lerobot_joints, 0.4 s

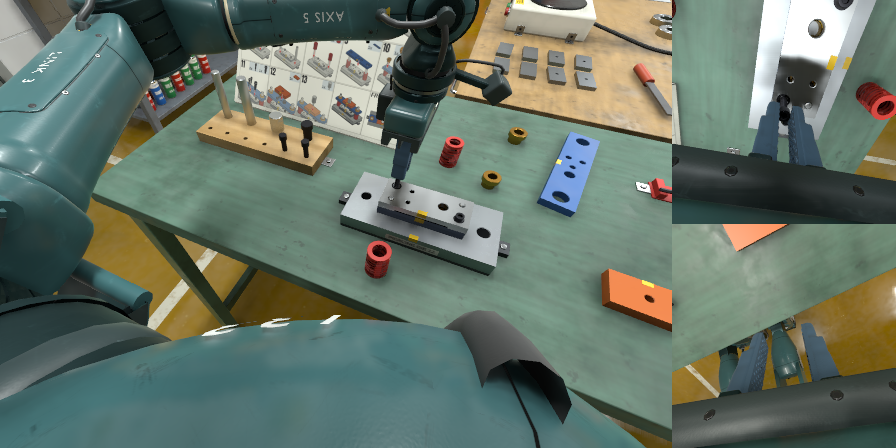R joints 102 72 -81 134 -73 102 -103, 309 -266 146, 0 0 -100, -23 -97 0, 36. L joints 95 28 -88 97 -86 94 159, 457 83 98, 1 1 -100, -100 1 -1, 11. Torso joints 335. Base. Head 24 52. Camera 98 31 406, 56 25 -79, 41 -91 0
{"right_j1.pos": 101.6, "right_j2.pos": 72.4, "right_j3.pos": -80.9, "right_j4.pos": 133.6, "right_j5.pos": -73.5, "right_j6.pos": 102.0, "right_j7.pos": -103.2, "right_grip.pos": 32, "left_j1.pos": 95.1, "left_j2.pos": 27.7, "left_j3.pos": -88.4, "left_j4.pos": 97.2, "left_j5.pos": -85.6, "left_j6.pos": 93.6, "left_j7.pos": 159.0, "left_grip.pos": 10, "t1.pos": 335.4, "forward.pos": 0.0, "left.pos": 0.0, "turn_left.pos": 0.0, "pan.pos": 24.0, "tilt.pos": 52.1}

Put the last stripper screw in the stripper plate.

{"right_j1.pos": 101.6, "right_j2.pos": 72.3, "right_j3.pos": -80.9, "right_j4.pos": 133.6, "right_j5.pos": -73.5, "right_j6.pos": 102.0, "right_j7.pos": -103.2, "right_grip.pos": 32, "left_j1.pos": 94.3, "left_j2.pos": 27.8, "left_j3.pos": -89.0, "left_j4.pos": 97.4, "left_j5.pos": -86.6, "left_j6.pos": 92.8, "left_j7.pos": 159.1, "left_grip.pos": 0, "t1.pos": 335.4, "forward.pos": 0.0, "left.pos": 0.0, "turn_left.pos": 0.0, "pan.pos": 24.1, "tilt.pos": 52.1}
